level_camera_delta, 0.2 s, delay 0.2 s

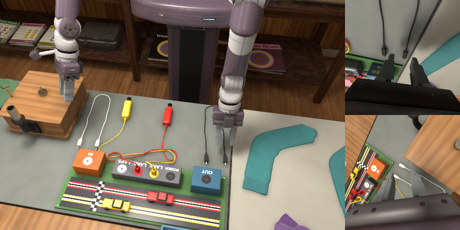R -348 682 640, -21 92 -34, -56 18 81, 37. L 175 818 551, -2 94 -35, 100 0 -8, 38. Base. Camera 891, 0 78 63, 100 0 0

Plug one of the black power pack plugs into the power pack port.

R500500500 L501504498500499500500
